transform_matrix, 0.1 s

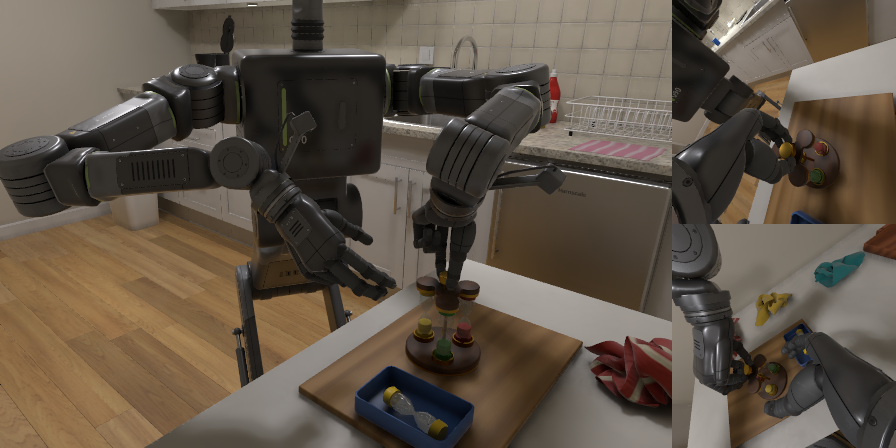R 456 -28 176, -10 83 -55, 95 -9 -31, 80, tips 15 -1 124, 24 94 125, 7 94 125, -10 40 66, -22 39 60. L 471 84 145, -1 -1 -100, 94 -35 0, 19, tips 15 -30 123, 24 -64 125, 6 -64 124, -10 -43 56, -22 -41 51. Base. Camera 1035 -265 463, -89 28 -35, 30 95 0
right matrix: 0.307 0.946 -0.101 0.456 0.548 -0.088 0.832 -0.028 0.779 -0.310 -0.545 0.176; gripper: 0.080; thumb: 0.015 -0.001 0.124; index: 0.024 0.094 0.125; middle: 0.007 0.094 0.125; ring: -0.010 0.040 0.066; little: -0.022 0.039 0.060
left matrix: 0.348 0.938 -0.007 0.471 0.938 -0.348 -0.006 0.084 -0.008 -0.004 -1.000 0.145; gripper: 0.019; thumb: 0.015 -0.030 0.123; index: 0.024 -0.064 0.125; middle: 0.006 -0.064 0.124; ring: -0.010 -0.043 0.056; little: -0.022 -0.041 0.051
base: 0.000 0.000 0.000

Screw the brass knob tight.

right matrix: 0.306 0.947 -0.101 0.456 0.549 -0.089 0.831 -0.028 0.778 -0.310 -0.547 0.175; thumb: 0.015 0.000 0.124; index: 0.024 0.095 0.125; ring: -0.010 0.041 0.065; little: -0.021 0.039 0.060
left matrix: 0.368 0.930 -0.004 0.471 0.930 -0.368 -0.003 0.084 -0.005 -0.003 -1.000 0.143; gripper: 0.004; thumb: 0.017 -0.051 0.116; index: 0.022 -0.052 0.121; middle: 0.006 -0.053 0.120; ring: -0.010 -0.044 0.055; little: -0.021 -0.041 0.051
